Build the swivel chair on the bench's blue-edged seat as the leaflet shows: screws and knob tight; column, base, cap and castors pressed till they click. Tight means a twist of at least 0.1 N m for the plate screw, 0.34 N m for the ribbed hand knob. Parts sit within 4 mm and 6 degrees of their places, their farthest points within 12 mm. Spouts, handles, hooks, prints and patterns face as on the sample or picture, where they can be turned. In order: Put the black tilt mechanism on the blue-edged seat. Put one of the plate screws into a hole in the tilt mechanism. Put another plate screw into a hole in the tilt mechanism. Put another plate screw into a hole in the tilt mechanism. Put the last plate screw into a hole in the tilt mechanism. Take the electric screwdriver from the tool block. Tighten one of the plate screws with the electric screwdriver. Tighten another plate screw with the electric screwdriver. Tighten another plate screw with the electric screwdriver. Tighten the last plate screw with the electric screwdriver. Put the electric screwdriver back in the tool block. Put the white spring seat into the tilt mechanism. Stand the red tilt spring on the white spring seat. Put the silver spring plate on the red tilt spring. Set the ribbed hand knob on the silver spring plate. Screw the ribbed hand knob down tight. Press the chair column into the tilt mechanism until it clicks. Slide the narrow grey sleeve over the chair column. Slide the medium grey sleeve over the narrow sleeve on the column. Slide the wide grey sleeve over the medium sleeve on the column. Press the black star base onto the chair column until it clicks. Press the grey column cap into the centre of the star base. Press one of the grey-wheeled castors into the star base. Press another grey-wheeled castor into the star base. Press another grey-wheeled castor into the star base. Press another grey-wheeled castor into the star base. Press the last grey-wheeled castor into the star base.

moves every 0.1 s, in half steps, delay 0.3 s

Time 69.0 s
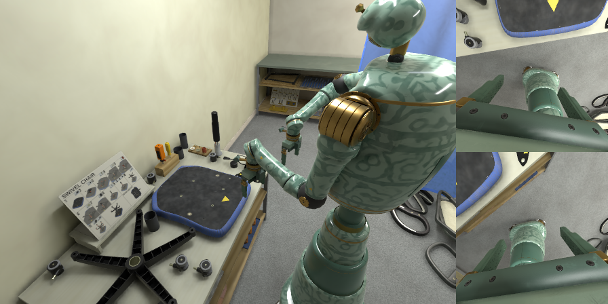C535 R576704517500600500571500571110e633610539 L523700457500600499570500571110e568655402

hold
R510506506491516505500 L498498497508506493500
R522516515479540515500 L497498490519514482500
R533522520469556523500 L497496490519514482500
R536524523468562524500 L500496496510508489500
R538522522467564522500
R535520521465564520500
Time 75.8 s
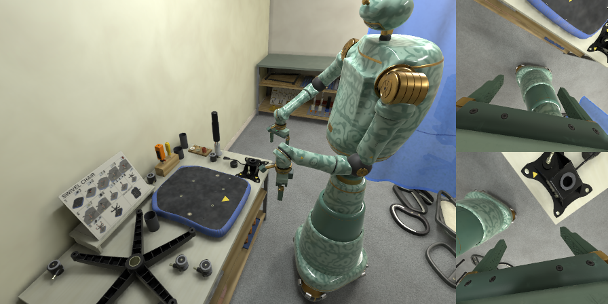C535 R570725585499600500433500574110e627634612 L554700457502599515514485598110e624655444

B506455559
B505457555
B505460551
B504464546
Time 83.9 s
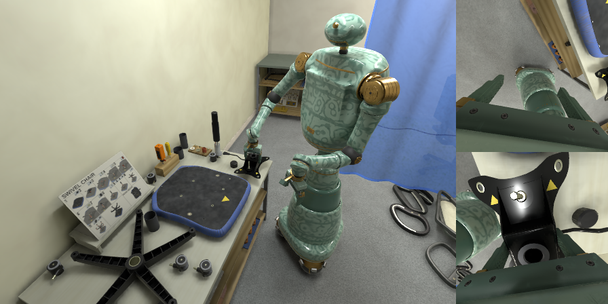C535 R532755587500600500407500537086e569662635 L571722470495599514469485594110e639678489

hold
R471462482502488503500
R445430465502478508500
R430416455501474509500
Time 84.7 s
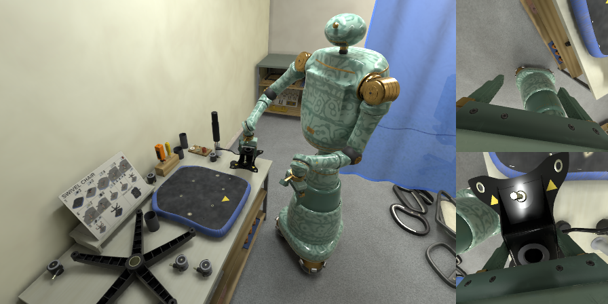C535 R521738580496600501403496522086e562657636 L571722469495599514469485594110e639678489

R441416458501474509500
R442414457501474509500
R443412459502474508500
R446410460501474506500
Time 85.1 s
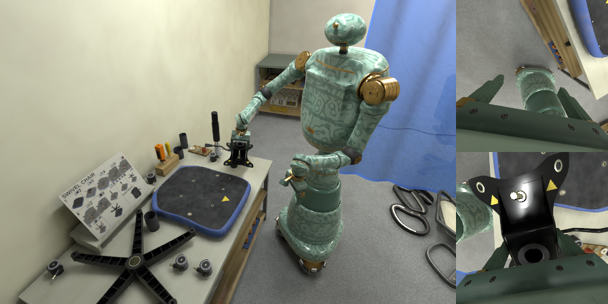C535 R508721571490599501401490503086e554653630 L571722470495599514469485594110e639678489

R448410459501474506500
R451408459500474504500
R452406461499474503500
R454406462498474501500
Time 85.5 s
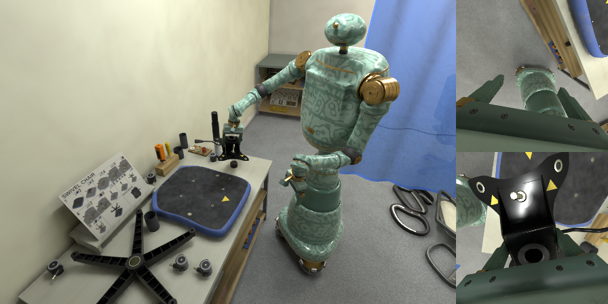C535 R496704562485599500403486483086e545647623 L571722470495599514469485594110e639678489

R457404463498474501500
R460402463499474503500
R463402464498474504500
R465400465497474502500
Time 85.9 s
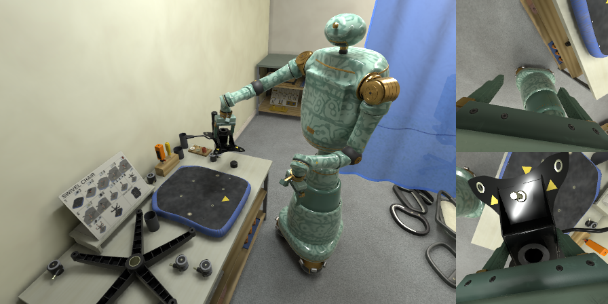C535 R485685554485599497408485464086e538639615 L571722470495599514469485594110e639678489

R466400466498474501500
R469396467498472501500
R474394467498472501500
R477392469497472502500
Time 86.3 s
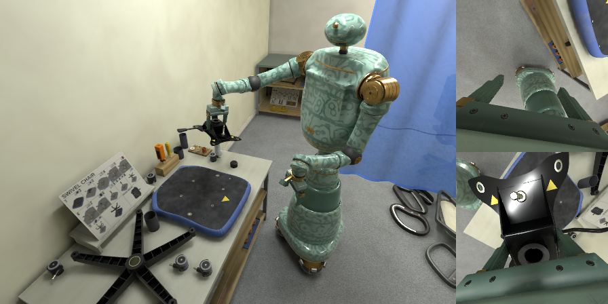C535 R477665546486599492417485446086e532628605 L571722470495599514469485594110e639678489

R484394472497474502500
R490404478497476499500
R494418482499480498500
R498450489500488500500
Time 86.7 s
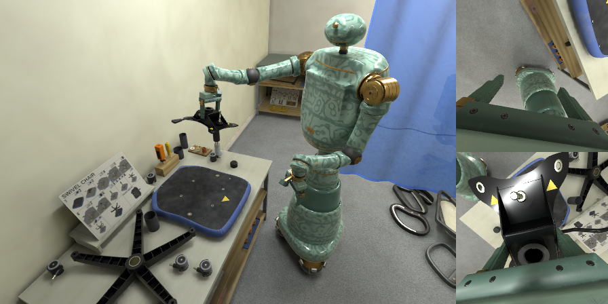C535 R471644539489599489431484430086e528614594 L571722469495599514469485594110e639678489

R501478497
R501494502
hold
hold
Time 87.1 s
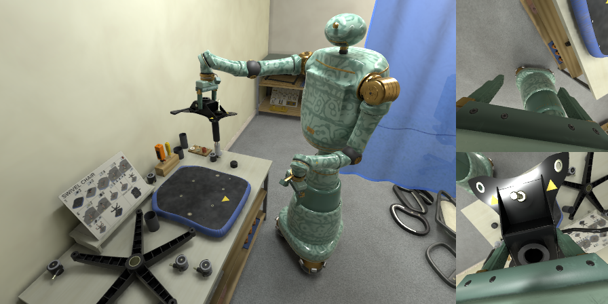C535 R470631536491599488440485422086e528601585 L571722469495599514469485594110e639678489

R504496500 L503502501
R503502501e499508498 L503508501e500508500
R501510502e499518498 L503516501e500518500
R500518500e496526500 L502522499e500526500
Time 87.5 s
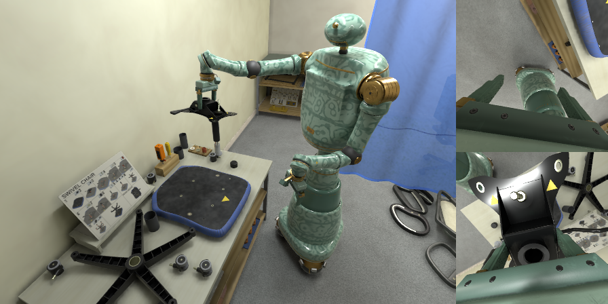C535 R469632536491599487439485422086e528601585 L571722469495599514469485594110e639678489

R502524499e495532503 L502528499e498530501
R503528501e493540504 L502534499e498536501
R503534501e493546504 L501540502e500542500
R503542501e491550505 L501546502e501544497
